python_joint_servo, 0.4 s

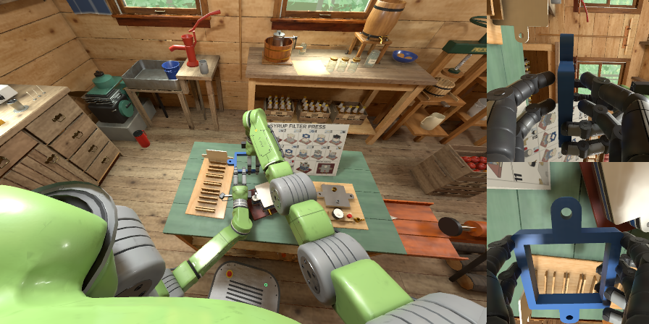R joints -30 40 31 25 139 119 -25, 593 93 182, 1 -1 -100, -97 -25 0, 114, tips 18 -65 148, 18 64 148, -18 65 148, -18 -65 148. L joints -32 -23 11 92 -84 -56 -62, 522 139 175, 97 26 0, 0 0 100, 28, tips 19 21 146, 18 -22 147, -18 -22 146, -18 21 146. Torso joints 799. Base. Camera 105 19 837, 58 14 -80, 24 -97 0
right.servo_j([-0.521, 0.706, 0.534, 0.443, 2.429, 2.070, -0.431])
right.gripper.move(0.114)
right.move_thumb(0.018, -0.065, 0.148)
right.move_index(0.018, 0.064, 0.148)
right.move_middle(-0.018, 0.065, 0.148)
right.move_ring(-0.018, -0.065, 0.148)
left.servo_j([-0.561, -0.396, 0.195, 1.614, -1.465, -0.973, -1.090])
left.gripper.move(0.028)
left.move_thumb(0.019, 0.021, 0.146)
left.move_index(0.018, -0.022, 0.147)
left.move_middle(-0.018, -0.022, 0.146)
left.move_ring(-0.018, 0.021, 0.146)
torso.move(0.799)
base.move(0.000, 0.000, 0.000)

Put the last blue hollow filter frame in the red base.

right.servo_j([-0.519, 0.705, 0.535, 0.444, 2.429, 2.070, -0.433])
right.gripper.move(0.099)
right.move_thumb(0.018, -0.041, 0.150)
right.move_index(0.018, 0.027, 0.150)
right.move_middle(-0.018, 0.027, 0.150)
right.move_ring(-0.018, -0.028, 0.150)
left.servo_j([-0.572, -0.408, 0.195, 1.624, -1.460, -0.986, -1.085])
left.gripper.move(0.027)
left.move_ring(-0.018, 0.022, 0.146)
